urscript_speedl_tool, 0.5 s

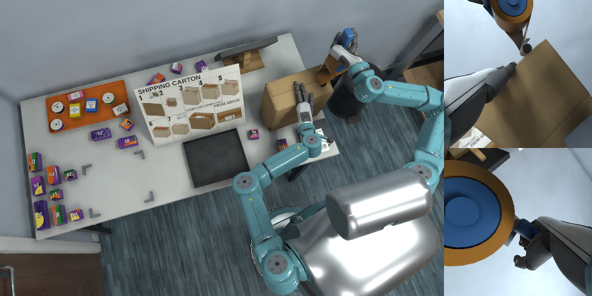R 405 964 703, 29 0 96, -96 -5 29, 0, tips 1 32 121, 16 39 71, 6 39 67. L 298 1249 549, -5 86 51, 13 51 -85, 30, tips 55 -104 74, 28 -143 97, 5 -153 102. Base. Camera 2226, -1 96 30, 100 1 0

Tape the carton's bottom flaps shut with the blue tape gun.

speedl(in_tool([0.003, 0.032, -0.025, 0.01, 0.00, -0.02]), a=5) # right
rq_move(255) # right
set_thumb([0.000, 0.000, 0.000]) # right
set_index([0.000, 0.000, 0.000]) # right
set_middle([-0.008, 0.000, 0.001]) # right
speedl(in_tool([0.000, 0.000, 0.000, 0.00, 0.00, 0.00]), a=5) # left
rq_move(176) # left
set_thumb([-0.006, -0.002, 0.002]) # left
set_index([-0.002, -0.001, 0.000]) # left
set_middle([0.000, 0.000, 0.000]) # left
set_base([0.000, 0.000, 0.000])
